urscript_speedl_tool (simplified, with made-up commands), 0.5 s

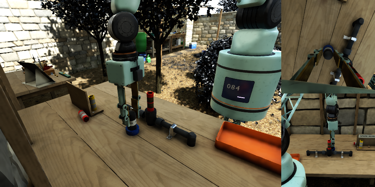R -59 331 496, 0 100 0, 57 0 82, 53. Camera 411, -2 42 91, 100 5 0

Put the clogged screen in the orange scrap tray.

speedl(in_tool([0.000, 0.000, -0.046, 0.00, 0.00, 0.00]), a=5)
rq_move(168)
